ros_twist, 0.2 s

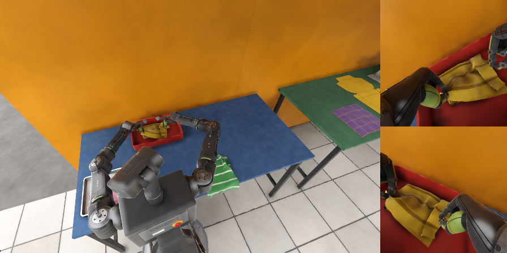R 654 -207 870, 5 28 -96, 99 -14 1, 0, tips 14 40 123, 18 53 126, 7 44 68, -10 41 61, -21 40 55. L 674 -44 873, -3 -24 -97, -99 16 -1, 0, tips 14 -39 123, 17 -53 124, 6 -45 62, -11 -43 56, -22 -41 51. Base. Camera -284 -29 1909, 62 -26 -74, -40 -92 -2

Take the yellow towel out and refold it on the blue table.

right_twist: {linear: {x: -0.029, y: 0.008, z: -0.008}, angular: {x: -0.03, y: -0.03, z: -0.15}}
right_gripper: {position: 0.015}
right_thumb: {thumb_x: 0.002, thumb_y: -0.061, thumb_z: 0.006}
right_index: {index_x: -0.008, index_y: 0.062, index_z: 0.000}
right_middle: {middle_x: 0.000, middle_y: 0.000, middle_z: 0.017}
right_ring: {ring_x: -0.005, ring_y: 0.005, ring_z: 0.012}
right_little: {little_x: -0.001, little_y: 0.000, little_z: 0.010}
left_twist: {linear: {x: -0.002, y: -0.001, z: -0.001}, angular: {x: 0.00, y: 0.00, z: 0.00}}
left_gripper: {position: 0.000}
left_thumb: {thumb_x: 0.000, thumb_y: 0.000, thumb_z: 0.000}
left_index: {index_x: 0.000, index_y: 0.000, index_z: 0.000}
left_middle: {middle_x: 0.000, middle_y: 0.000, middle_z: 0.000}
left_ring: {ring_x: 0.000, ring_y: 0.000, ring_z: 0.000}
left_little: {little_x: 0.000, little_y: 0.000, little_z: 0.000}
cmd_vel: {linear: {x: 0.000, y: 0.000}, angular: {z: 0.00}}
